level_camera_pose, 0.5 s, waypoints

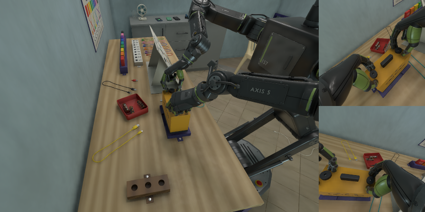R 59 426 592, -2 95 -30, -99 2 13, 33, tips 15 23 124, 24 71 125, 6 71 125, -10 40 62, -21 39 57. L 83 426 455, 5 96 28, 99 0 -17, 33, tips 14 -23 124, 24 -71 126, 6 -72 125, -10 -41 63, -21 -39 57. Base. Camera 566, 0 67 74, 100 0 0
R515607398498595470401502513033t500500500i500500500m500500500r500500500l500500500 L521607364505596528599500483033t500500500i500500500m500500500r500500500l500500500 B500500500

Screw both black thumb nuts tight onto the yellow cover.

R514607398519595474417501445034m500502501r500501504l500499503 L521607364483596524583500556033t500501500m500501500r500500502l500500502
